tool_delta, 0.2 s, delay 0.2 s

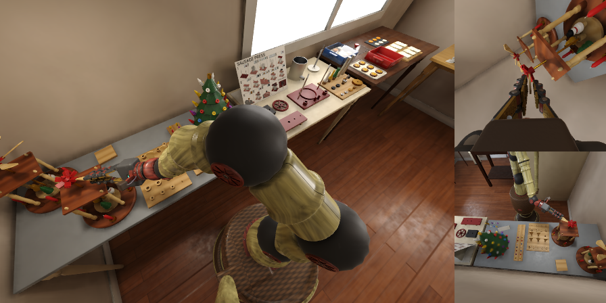R -476 556 247, -98 18 -6, 19 85 -49, 13. Base. Camera 1590, 0 84 54, 100 0 0

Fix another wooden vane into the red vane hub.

R500500500500500500521 B500500500
